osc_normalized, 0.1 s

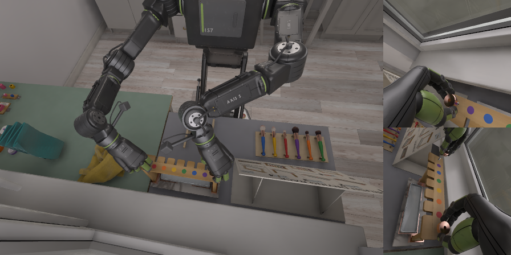R 634 -192 221, 0 1 -100, 41 91 1, 19, tips 15 28 124, 23 63 125, 6 62 125, -10 43 56, -22 42 51. L 632 52 243, 0 0 -100, -66 -75 0, 19, tips 15 -27 124, 25 -61 126, 6 -61 126, -10 -43 56, -22 -42 51. Base. Camera 819 71 871, -46 -17 -87, -20 98 -8

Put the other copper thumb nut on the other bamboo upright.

[0.000, 0.000, 0.000, 0.000, 0.000, 0.000, 0.91, 0.000, 0.000, 0.000, 0.000, 0.000, 0.000, 0.000, 0.000, 0.000, 0.000, 0.000, 0.000, 0.000, 0.000, 0.000, -0.005, 0.010, -0.014, 0.000, 0.000, 0.000, 0.92, 0.000, 0.000, 0.000, 0.000, 0.000, 0.000, 0.000, 0.000, 0.000, 0.000, 0.000, 0.000, 0.000, 0.000, 0.000, 0.000, 0.000, 0.000]
